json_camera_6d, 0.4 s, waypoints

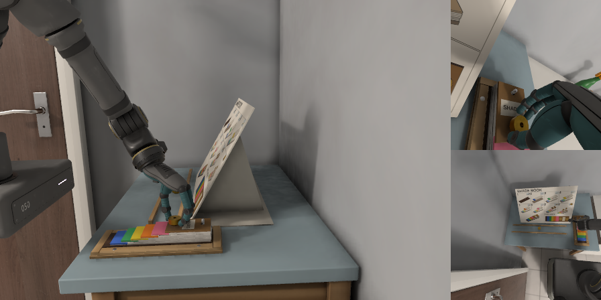R -97 135 671, 3 98 20, 82 9 -57, 26, tips 12 18 105, 20 56 106, 5 58 105. Base. Camera 1101, -3 -98 -20
{"arm": {"position": [-0.097, 0.135, 0.671], "rotation": [0.573, -0.179, 0.800, 0.819, 0.088, -0.567], "gripper": 0.026, "thumb": [0.012, 0.018, 0.105], "index": [0.020, 0.056, 0.106], "middle": [0.005, 0.058, 0.105]}, "base": [0.000, 0.000, 0.000]}

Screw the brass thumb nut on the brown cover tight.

{"arm": {"position": [-0.099, 0.135, 0.673], "rotation": [-0.426, -0.172, 0.888, 0.904, -0.109, 0.412], "gripper": 0.034, "thumb": [0.013, 0.015, 0.105], "index": [0.020, 0.061, 0.105], "middle": [0.006, 0.062, 0.105]}, "base": [0.000, -0.001, 0.000]}
